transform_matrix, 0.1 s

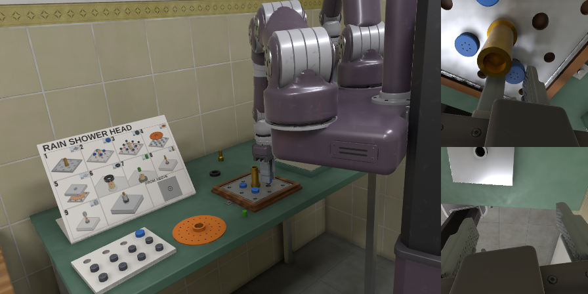R 263 -491 315, 0 0 -100, 0 -100 0, 94. L 346 -154 47, 0 0 -100, 6 -100 0, 24. Base. Camera -211 756 510, 61 -73 -31, -79 -61 -10
right matrix: 1.000 0.000 0.005 0.263 0.000 -1.000 0.003 -0.491 0.005 -0.003 -1.000 0.315; gripper: 0.094
left matrix: 0.998 0.062 -0.004 0.346 0.062 -0.998 0.003 -0.154 -0.004 -0.003 -1.000 0.047; gripper: 0.024
base: 0.000 0.000 0.000

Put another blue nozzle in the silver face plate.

right matrix: 1.000 0.000 0.005 0.263 0.000 -1.000 0.002 -0.491 0.005 -0.002 -1.000 0.316
left matrix: 0.998 0.062 -0.002 0.346 0.062 -0.998 0.001 -0.154 -0.002 -0.001 -1.000 0.037; gripper: 0.000
